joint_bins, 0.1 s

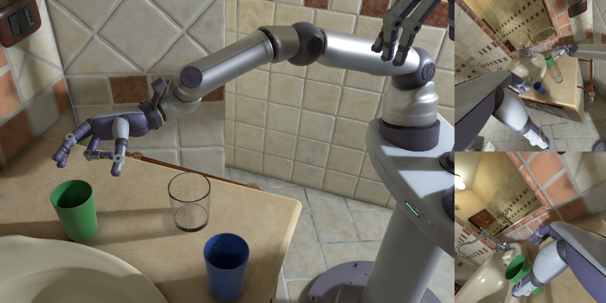R joints -14 67 38 33 4 28, 851 1 1012, 48 84 -26, 86 -50 0, 100, tips 17 -7 137, 28 110 138, 5 110 138, -11 31 88. L joints -54 -2 83 -44 92 51, 347 183 1297, 0 0 -100, -99 -14 0, 106, tips 17 12 136, 28 -115 137, 6 -116 138, -18 -116 134. Camera 762 684 1592, -20 -73 -65, -97 25 1

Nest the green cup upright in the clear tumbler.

126 135 122 103 126 154 241 128 128 128 128 128 128 128 128 128 128 128 128 128 128 128 128 128 128 255 128 128 128 128 128 128 128 128 128 128 128 128
